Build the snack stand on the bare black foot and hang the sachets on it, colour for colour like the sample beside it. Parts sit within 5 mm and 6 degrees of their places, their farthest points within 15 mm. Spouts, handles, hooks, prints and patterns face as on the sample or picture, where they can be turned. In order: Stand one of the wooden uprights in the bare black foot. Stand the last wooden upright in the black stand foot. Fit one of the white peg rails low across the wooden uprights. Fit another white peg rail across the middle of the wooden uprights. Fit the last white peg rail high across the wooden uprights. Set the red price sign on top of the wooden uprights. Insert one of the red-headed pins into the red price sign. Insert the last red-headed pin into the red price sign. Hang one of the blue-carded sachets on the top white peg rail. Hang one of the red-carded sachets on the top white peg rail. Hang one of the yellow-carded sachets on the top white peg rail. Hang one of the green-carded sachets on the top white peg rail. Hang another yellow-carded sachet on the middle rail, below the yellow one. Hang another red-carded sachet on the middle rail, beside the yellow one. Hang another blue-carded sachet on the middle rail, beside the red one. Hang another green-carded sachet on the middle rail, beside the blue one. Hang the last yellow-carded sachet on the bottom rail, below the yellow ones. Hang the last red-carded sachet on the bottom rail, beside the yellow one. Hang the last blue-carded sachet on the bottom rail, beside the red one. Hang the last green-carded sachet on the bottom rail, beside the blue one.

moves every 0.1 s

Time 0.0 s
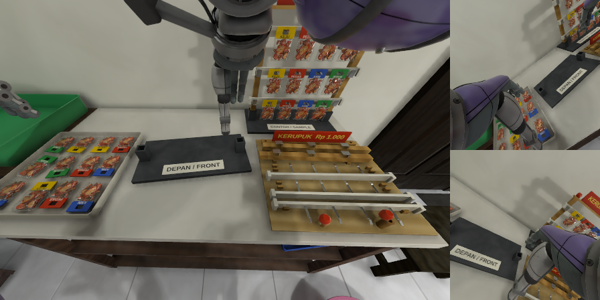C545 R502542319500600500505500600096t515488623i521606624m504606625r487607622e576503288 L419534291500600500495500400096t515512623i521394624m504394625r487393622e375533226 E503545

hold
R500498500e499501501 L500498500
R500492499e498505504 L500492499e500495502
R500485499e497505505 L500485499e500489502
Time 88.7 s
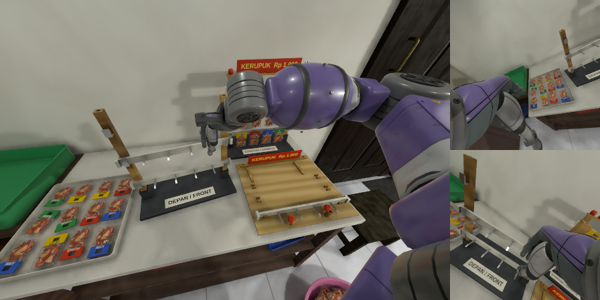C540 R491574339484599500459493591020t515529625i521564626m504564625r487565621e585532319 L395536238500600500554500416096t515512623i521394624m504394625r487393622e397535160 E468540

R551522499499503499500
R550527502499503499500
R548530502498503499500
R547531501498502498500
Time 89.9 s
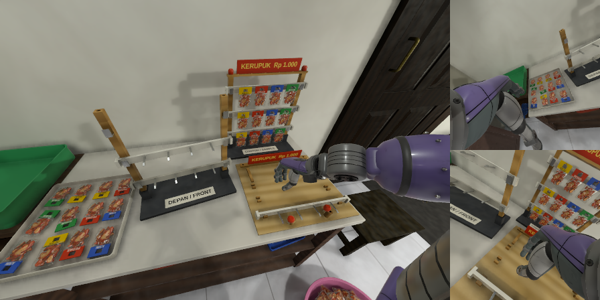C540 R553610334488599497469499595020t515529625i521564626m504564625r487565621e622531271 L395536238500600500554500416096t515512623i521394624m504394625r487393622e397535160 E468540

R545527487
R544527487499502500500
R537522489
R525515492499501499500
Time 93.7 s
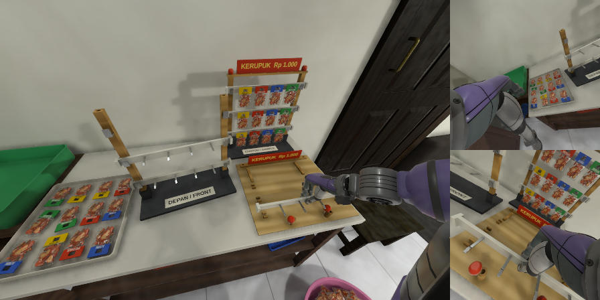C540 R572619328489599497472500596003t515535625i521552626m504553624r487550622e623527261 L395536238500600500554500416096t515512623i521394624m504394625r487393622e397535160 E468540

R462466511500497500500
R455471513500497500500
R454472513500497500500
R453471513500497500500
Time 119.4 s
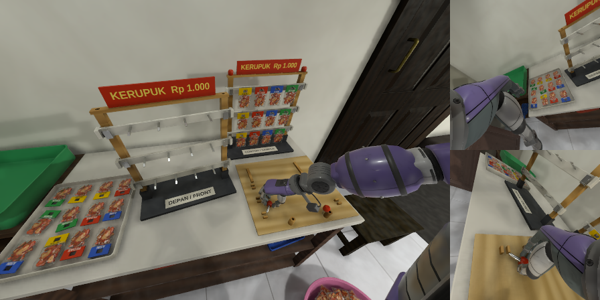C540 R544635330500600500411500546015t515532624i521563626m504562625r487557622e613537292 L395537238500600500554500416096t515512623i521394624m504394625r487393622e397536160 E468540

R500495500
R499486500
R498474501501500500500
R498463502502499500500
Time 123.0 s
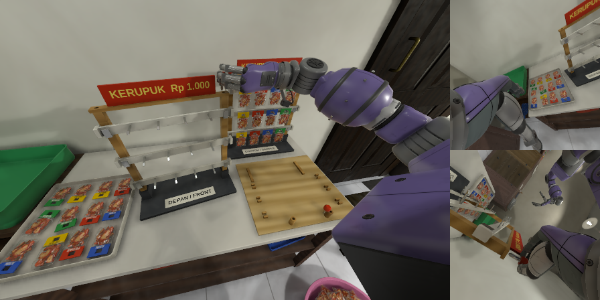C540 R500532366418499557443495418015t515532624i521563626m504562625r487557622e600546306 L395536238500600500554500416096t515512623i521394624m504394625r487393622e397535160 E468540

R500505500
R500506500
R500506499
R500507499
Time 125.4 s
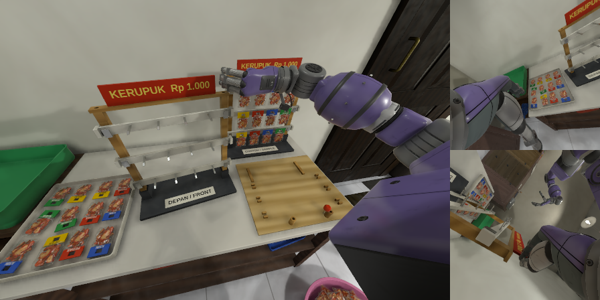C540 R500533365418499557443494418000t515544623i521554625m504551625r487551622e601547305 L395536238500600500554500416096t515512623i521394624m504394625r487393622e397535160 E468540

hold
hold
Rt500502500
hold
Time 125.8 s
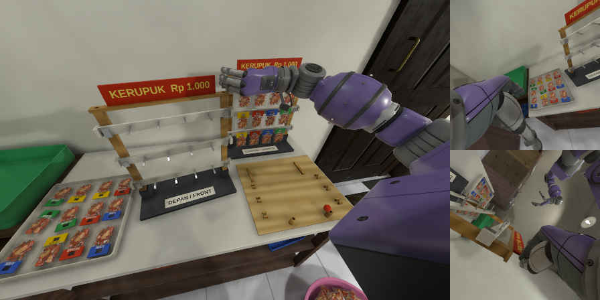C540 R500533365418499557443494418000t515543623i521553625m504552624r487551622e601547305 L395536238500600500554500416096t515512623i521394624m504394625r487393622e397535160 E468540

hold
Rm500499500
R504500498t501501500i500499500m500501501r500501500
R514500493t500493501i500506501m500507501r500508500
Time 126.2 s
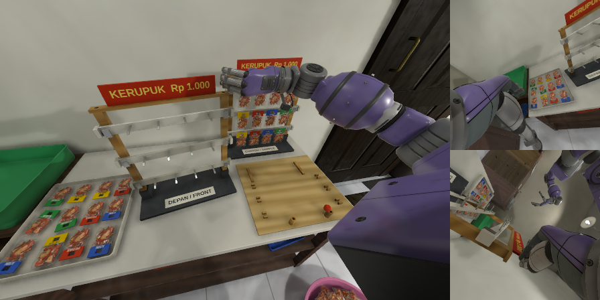C540 R501533365418499557443494418000t515543624i521554626m504552625r487552622e602546305 L395536238500600500554500416096t515512623i521394624m504394625r487393622e397535160 E468540

R520500489498501500500t500484501i500511501m500515501r500513500
R517500490495503501500t500482501i500514500m500512500r500517500e518439481 Le500499500
R512500494493506501500i500511499m500512500r500511500e510437483
R514500498492508501500r500507500
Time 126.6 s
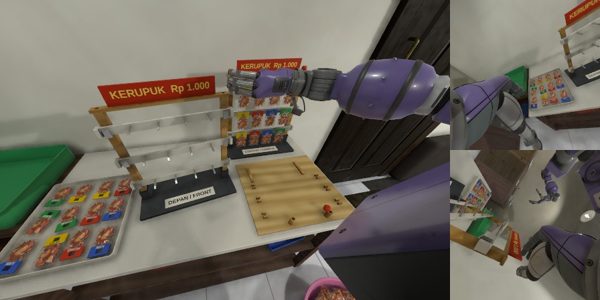C540 R509534362422503562438487422027t515526625i521568625m504567625r487569622e609525298 L395536238500600500554500416096t515512623i521394624m504394625r487393622e397535160 E468540

R515500499489511503500
R513499502483517504500
R511499505478521505500
R509500507475522505500
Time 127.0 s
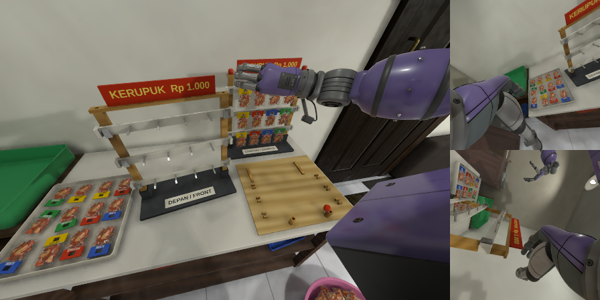C540 R515534364439518577422465447030t515524625i521569625m504570625r487570622e611515289 L395536238500600500554500416096t515512623i521394624m504394625r487393622e397535160 E468540

R508500507477520504500
R506500504485514503500
R504500502492508502500
R502500502494506502500
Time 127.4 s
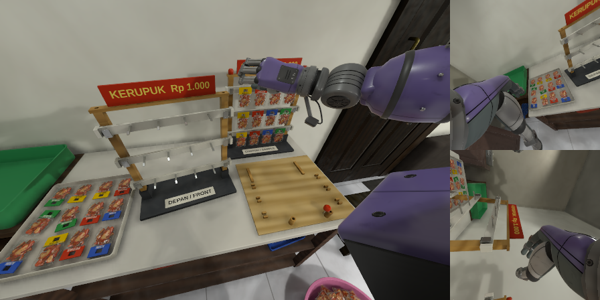C540 R518535366454533582416454471030t515524625i521569625m504570625r487570622e614515285 L395536238500600500554500416096t515512623i521394624m504394625r487393622e397535160 E468540

R502499503494506501500
R502499502494506501500
R503500502494506502500
R504500503494506502500e505524500
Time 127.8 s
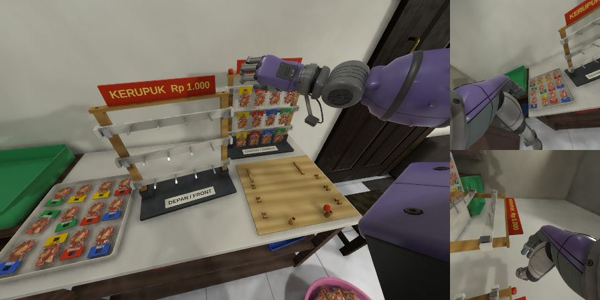C540 R519535367460539583415450483030t515524625i521569625m504570625r487570622e615520285 L395536238500600500554500416096t515512623i521394624m504394625r487393622e397535160 E468540

R503500502493505501500e503528502
R501500501493505501500
R501499502493506501500
R502498503493508502500
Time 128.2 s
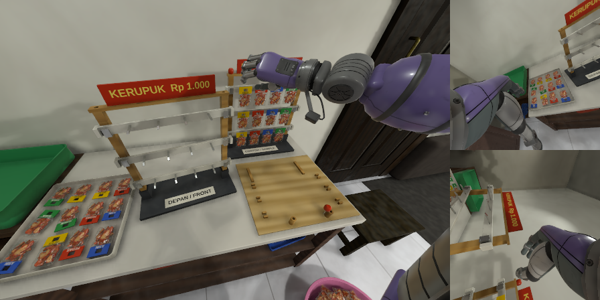C540 R520535367467548581415448496030t515524625i521569625m504570625r487570622e616529286 L395535238500600500554500416096t515512623i521394624m504394625r487393622e397535160 E468540

R503499504492508502500
R504498504492507501500
R504499503492507501500
R505499505488512503500
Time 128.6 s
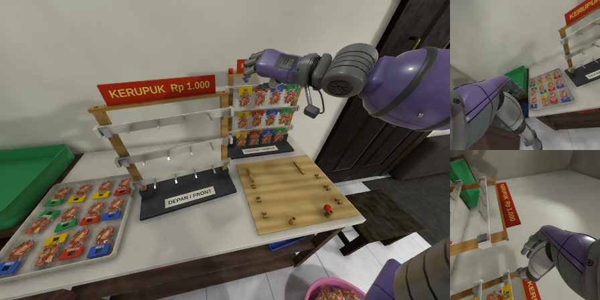C540 R522535369475557578417446513030t515524625i521569625m504570625r487570622e615531287 L395535238500600500554500416096t515512623i521394624m504394625r487393622e397535160 E468540

R507499508481519504500
R509499510476522505500
R510500511475523505500
R511500511475523505500
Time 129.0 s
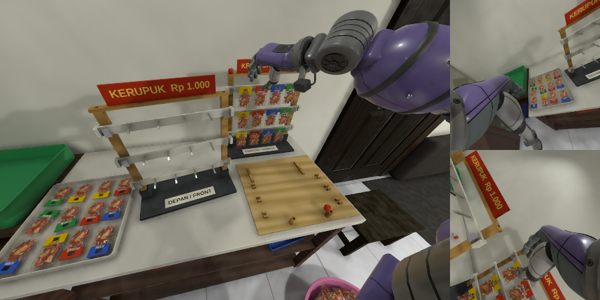C540 R526536373492580559431453555030t515524625i521569625m504570625r487570622e611531295 L395535238500600500554500416096t515512623i521394624m504394625r487393622e397535160 E468540

R512500512475524504500
R512501512475524504500e476495528
R511501512475523504500e475492527
R511501512475523505500e475491525 Le499500499
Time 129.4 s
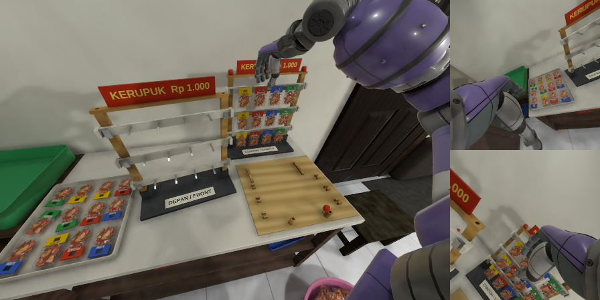C540 R531538377501596526459476588030t515524625i521569625m504570625r487570622e601531307 L395536238500600500554500416096t515512623i521394624m504394625r487393622e397536160 E468540

R512503512476522504500e475492521
R510501510481518503500
R507500507487512502500
R504500503493507501500
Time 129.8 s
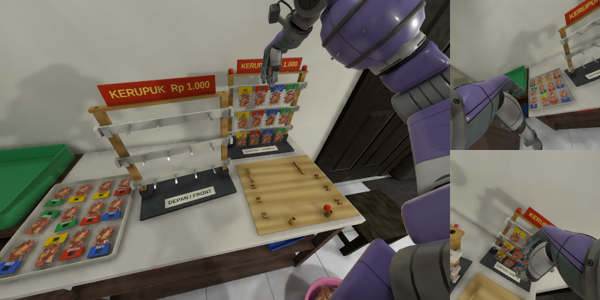C540 R535538379500600500482500598030t515524625i521569625m504570625r487570622e592527314 L395536238500600500554500416096t515512623i521394624m504394625r487393622e397535160 E468540

hold
hold
R505508495501498500500
R511516489501497500500t500499500i500501501
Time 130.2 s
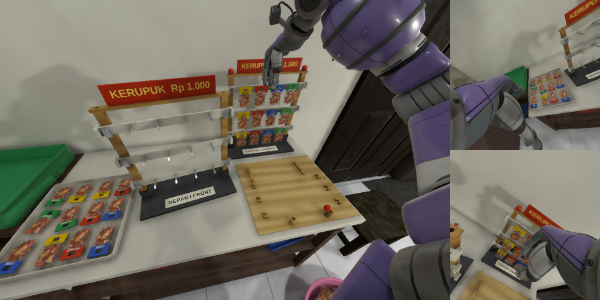C540 R537540378500600500482500598030t515524625i521569625m504570625r487570622e593527314 L395536238500600500554500416096t515512623i521394624m504394625r487393622e397535160 E468540

R519525482500495500500
R524532477500494500500i500501500
R527537473501493500500
R527537472501492500500
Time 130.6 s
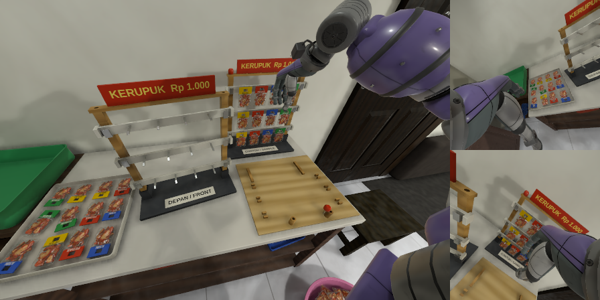C540 R547554368500600501473499596032t515524625i521570625m504570625r487570622e606531301 L395536238500600500554500416096t515512623i521394624m504394625r487393622e397535160 E468540

R527537472500493501500
R527538472500493501500
R527538472500493500500e522504454
R527537472500492500500e517503455
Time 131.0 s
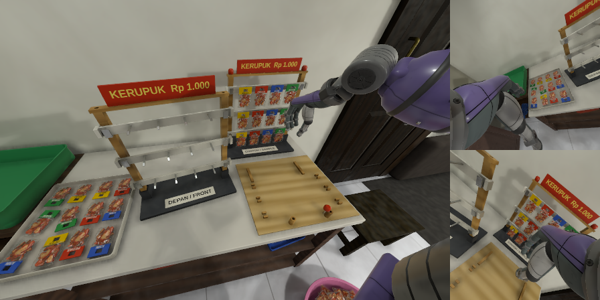C540 R559570356500600502462498593032t515524625i521571625m504570625r487570622e618532281 L395536238500600500554500416096t515512623i521394624m504394625r487393622e397535160 E468540

R527538472500492501500e514500454
R527538473500493501500e510499457
R527538473501493500500e507501459
R528538472501493500500e504502462
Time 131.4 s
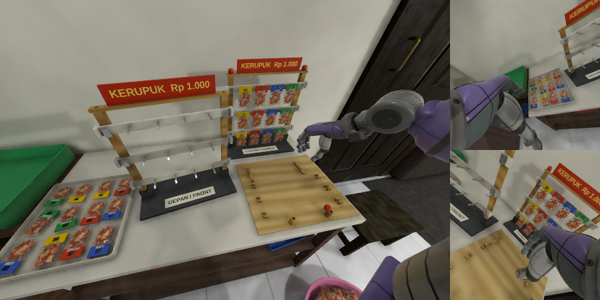C540 R570586344499600503452497588032t515524625i521571625m504570625r487570622e623532262 L395535238500600500554500416096t515512623i521394624m504394625r487393622e397535160 E468540

R528537472500493500500e503502463
R528538472500493500500e501503466
R527538472500493500500e499506471
R527537473501493500500e498508473
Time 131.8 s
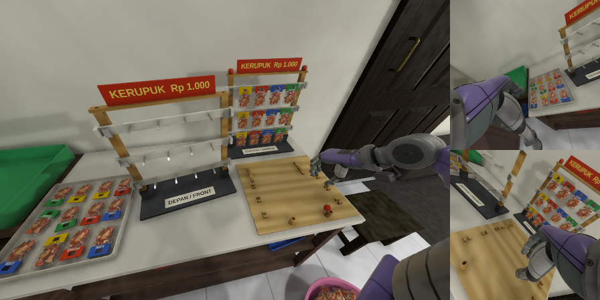C540 R582602332498600504444496582032t515524625i521571625m504570625r487570622e624534247 L395536238500600500554500416096t515512623i521394624m504394625r487393622e397535160 E468540

R526536474501493500500e497513475
R524533476500493500500e496519479
R519526481500494500500e496518484
R512517487500496500500
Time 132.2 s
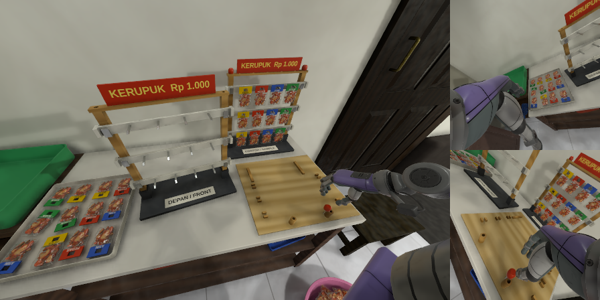C540 R591614323497600504437495577032t515524625i521571625m504570625r487570622e623540238 L395535238500600500554500416096t515512623i521394624m504394625r487393622e397535160 E468540

R506509493
R502503498
hold
hold
hold
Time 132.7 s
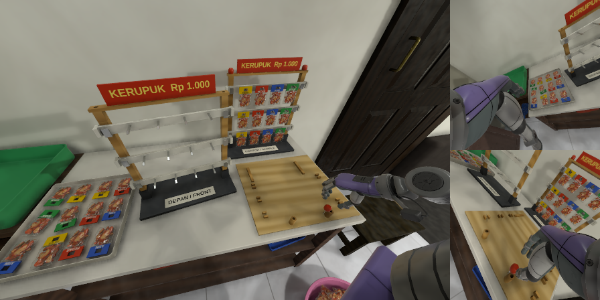C540 R592616322497600504436495577032t515524625i521571625m504570625r487570622e622542236 L395535238500600500554500416096t515512623i521394624m504394625r487393622e397534160 E468540

R500507500e501498504
R500516499e502496509
R500520499e502499509
R500520499
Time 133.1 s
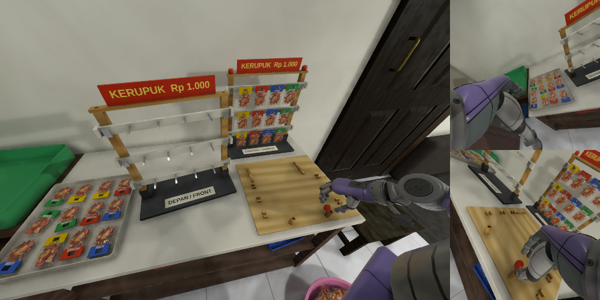C540 R592623322497600504436495577032t515524625i521571625m504570625r487570622e623542239 L395536238500600500554500416096t515512623i521394624m504394625r487393622e397535160 E468540

R500517500
R500513500
R500507500
R500502500
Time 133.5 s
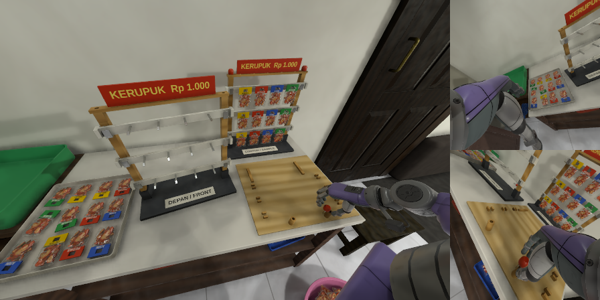C540 R592628322497600504436495577032t515523625i521571625m504570625r487570622e623544240 L395536238500600500554500416096t515512623i521394624m504394625r487393622e397535160 E468540

hold
Rt500505499i500498500m500497500r500497500
Rt500507500i500496500m500495500r500494500
Ri500496500m500495500
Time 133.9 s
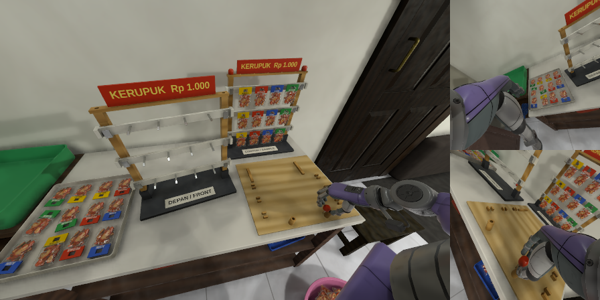C540 R592628322497600504436495577025t515527625i521568625m504567625r487566622e623544241 L395536238500600500554500416096t515512623i521394624m504394625r487393622e397535160 E468540

Rt501500500i500495500m500495500r500494500
Rt500499499i500495500m500495500r500494500
Ri500495500m500495500r500494500
Ri500495500m500494500r500494500
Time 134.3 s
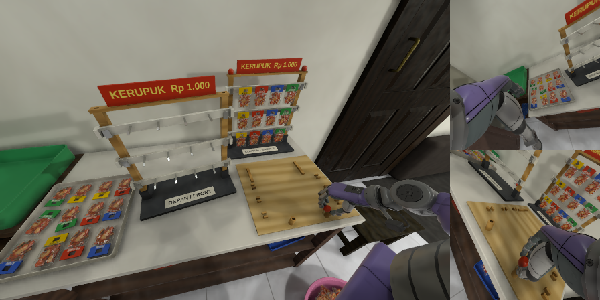C540 R592628322497600504436495577020t515526624i521562625m504561626r487559622e623544240 L395536238500600500554500416096t515512623i521394624m504394625r487393622e397535160 E468540

Ri500495500m500494500r500494500
Ri500495500m500494500r500494500
Rt501504499i499499499m500499499r500498500
Rt501511498i499497498m501499498
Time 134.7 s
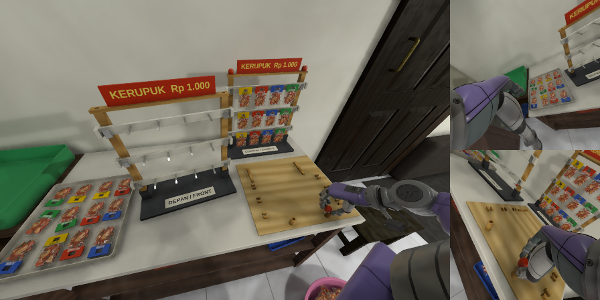C540 R592628322497600504436495577018t515525624i521559625m504557626r487554622e623544241 L395536238500600500554500416096t515512623i521394624m504394625r487393622e397535160 E468540

Rt502519495i499494497m501498497
Rt502521494i500491497m501496498
Rm500495498
Rt501517495i499488496m500492497r500499500
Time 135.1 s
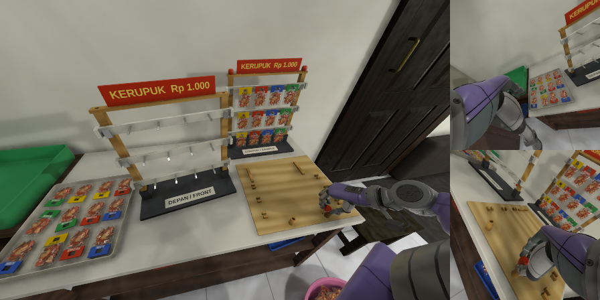C540 R592628322497600504436495577014t515531623i522561625m504558625r487555622e623544240 L395536238500600500554500416096t515512623i521394624m504394625r487393622e397535160 E468540

Ri499487496
hold
hold
hold
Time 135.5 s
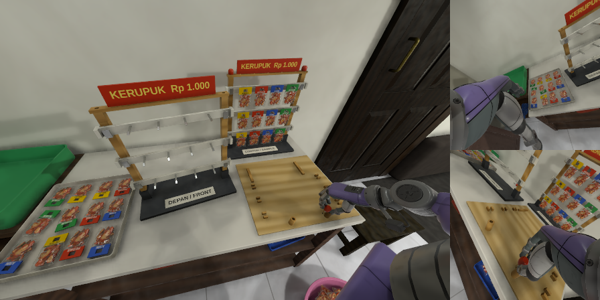C540 R592628322497600504436495577013t515530624i522560625m504557625r487554622e623544241 L395536238500600500554500416096t515512623i521394624m504394625r487393622e397535160 E468540

R500490500
R500479500
R497471501m501494498
R492467503
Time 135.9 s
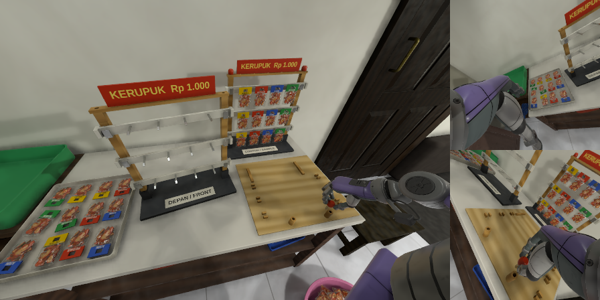C540 R592618322497600504436495577013t515530624i522560625m504557625r487554622e623540239 L395536238500600500554500416096t515512623i521394624m504394625r487393622e397535160 E468540

R481465509
R471463514e502478514
R465461517e502480518
R464461517e501483521
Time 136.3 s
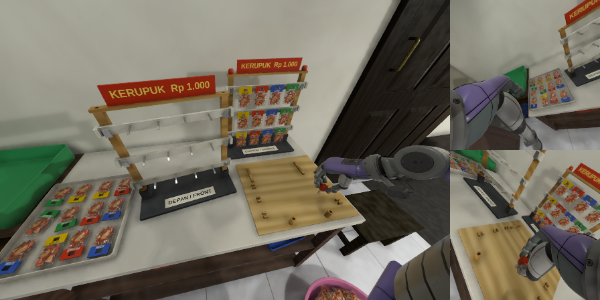C540 R579602328497600504436495577013t515530624i522560625m504557626r487554622e624530244 L395536238500600500554500416096t515512623i521394624m504394625r487393622e397535160 E468540

R465462516e501487520
R465462517e500492524
R465462517e500496525
R464461517e499499529
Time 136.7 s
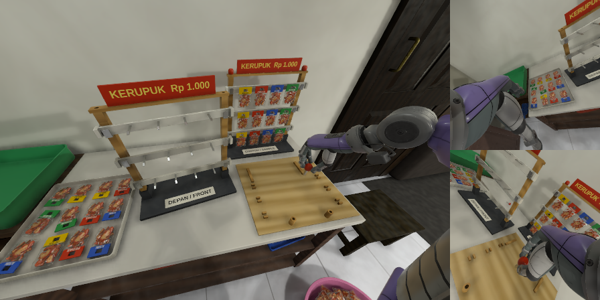C540 R564585335497600504436495577013t515530624i522560625m504557626r487554622e624526254 L395536238500600500554500416096t515512623i521394624m504394625r487393622e397535160 E468540

R464462517
R464462517
R464462517
R464460517
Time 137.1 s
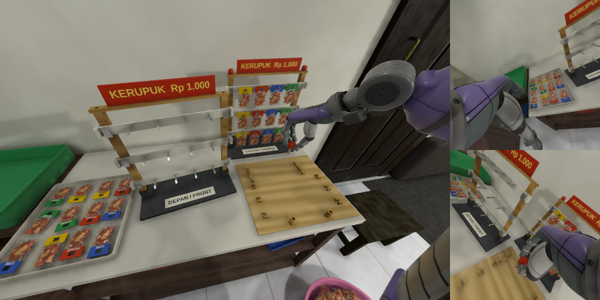C540 R549569342497600504436495577013t515530624i522560625m504557626r487554622e622526270 L395536238500600500554500416096t515512623i521394624m504394625r487393622e397535160 E468540

R465461516
R464461516
R464462517
R465463517
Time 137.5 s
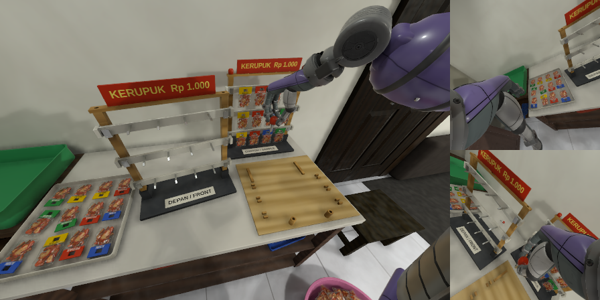C540 R533552349497600504436495577013t515530624i522560625m504557626r487554622e613529291 L395536238500600500554500416096t515512623i521394624m504394625r487393622e397535160 E468540

R465462517
R464462516e459503550
R464463517e456497544
R463463517e453491539
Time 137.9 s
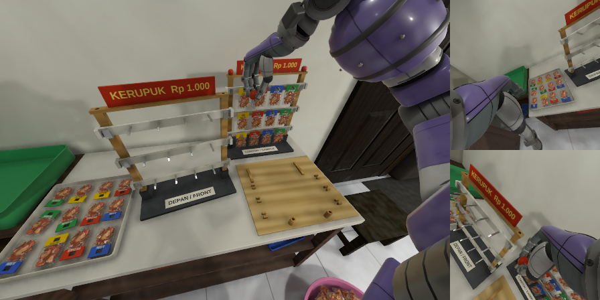C540 R518537356497600504436495577013t515530624i522560625m504557626r487554622e596531311 L395536238500600500554500416096t515512623i521394624m504394625r487393622e397535160 E468540

R461465519e450488535
R460469520e451485527 Le499500500
R463480519
R469490516
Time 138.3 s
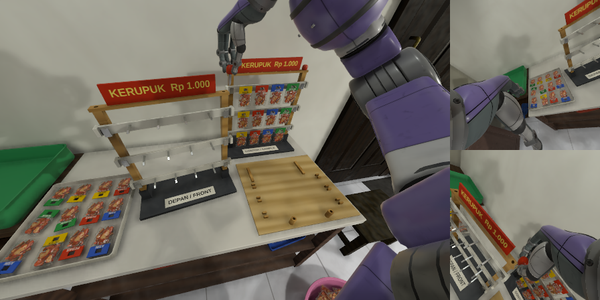C540 R502524364497600503436496577013t515530624i522560625m504557626r487554622e575524323 L395535237500600500554500416096t515512623i521394624m504394625r487393622e397534160 E468540

R481504510
R494513504
R500512501
hold
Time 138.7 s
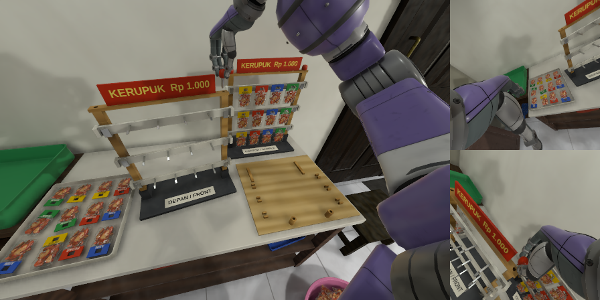C540 R498528366497600504436495577013t515530624i522560625m504557626r487554622e572525325 L395535237500600500554500416096t515512623i521394624m504394625r487393622e397534160 E468540

hold
hold
R501501501
R502503501
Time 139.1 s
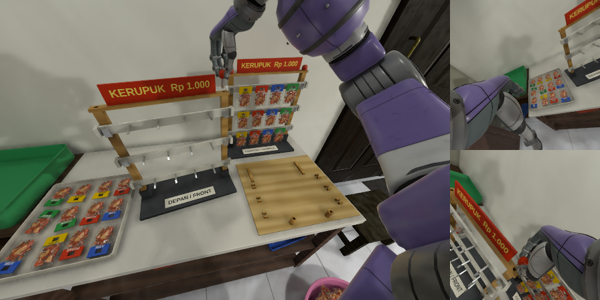C540 R499528366497600504436495577013t515530624i522560625m504557626r487554622e572526325 L395535238500600500554500416096t515512623i521394624m504394625r487393622e397534160 E468540

R502505502
R501505502
R501506501
R500506500
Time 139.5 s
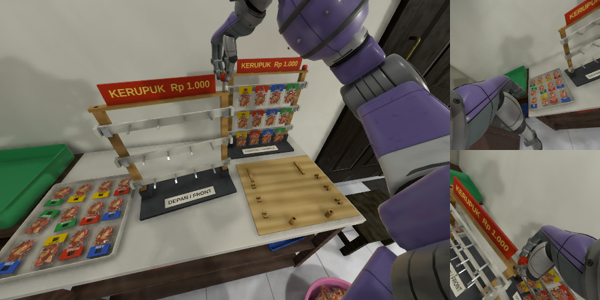C540 R499530366497600504436495577013t515530624i522560625m504557626r487554622e573527324 L395535237500600500554500416096t515512623i521394624m504394625r487393622e397534160 E468540

R500506500
R500505500
R500506500
R500506500
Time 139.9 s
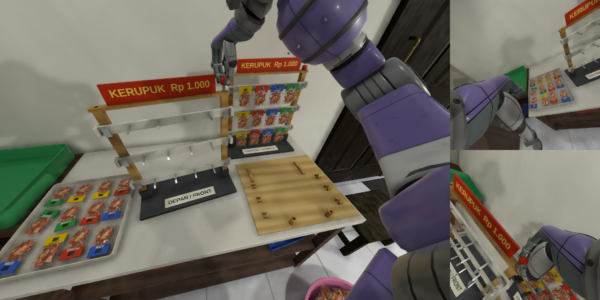C540 R499533366497600504436495577013t515530624i522560625m504557626r487554622e574528324 L395535237500600500554500416096t515512623i521394624m504394625r487393622e397534160 E468540

R500506500
R500504500
R500503501
hold
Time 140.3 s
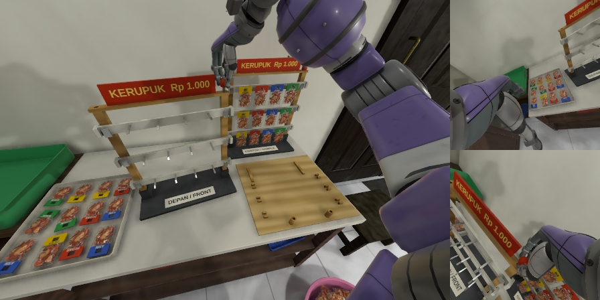C540 R499534367497600504436495577013t515530624i522560625m504557626r487554622e575529324 L395535238500600500554500416096t515512623i521394624m504394625r487393622e397534160 E468540

hold
R500501500
R500502500t502523492i498484494m500492496
R500505500t502525491i498483493
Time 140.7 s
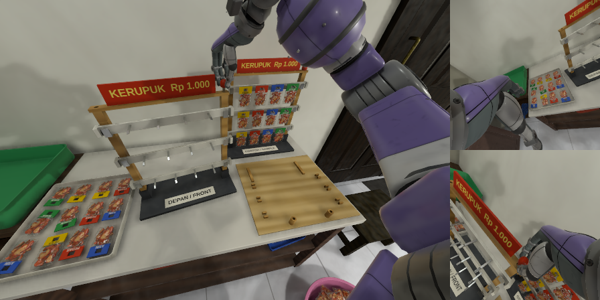C540 R499535367497600504436495577013t515530624i521559625m504557625r487554622e575529324 L395535238500600500554500416096t515512623i521394624m504394625r487393622e397534160 E468540

R499508500
R499509501
R500509501
R500509501
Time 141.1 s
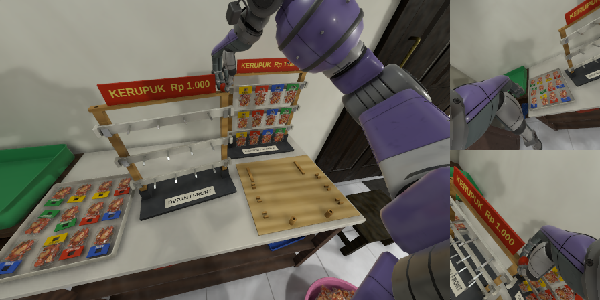C540 R499538367497600504436495577013t515530624i521560625m504557625r487554622e575530324 L395535238500600500554500416096t515512623i521394624m504394625r487393622e397534160 E468540

R500508501
hold
hold
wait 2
Li501500500m501500500r500516501
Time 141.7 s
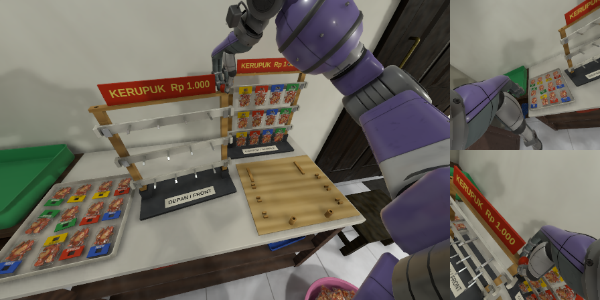C540 R499538367497600505436494577013t515530624i521559625m504557625r487554622e576531324 L395535238500600500554500416096t515512623i521394624m504394625r487394622e397534160 E468540

Li502500500r500544493
Lm502500500r502562465
Li502500500r503548448
Lr502520457
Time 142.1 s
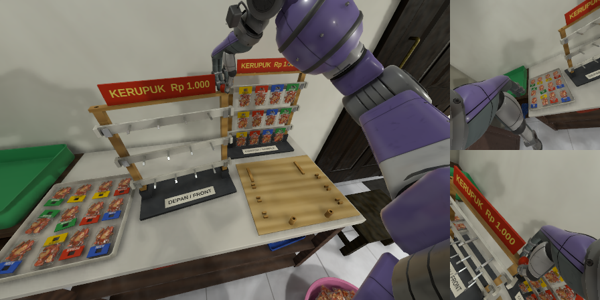C540 R499538367497600505436494577013t515530624i521559625m504557625r487554622e576531324 L395535238500600500554500416096t515512623i523395624m506394625r490459580e397534160 E468540

Lr501504480
Lr500501493
Rt502521493i499485494m501494497 Lt500499500i500504501m500502500r500501495
Rt501509498i500494498m500497499 L497505499500497500500t500493501i500510501m500507500
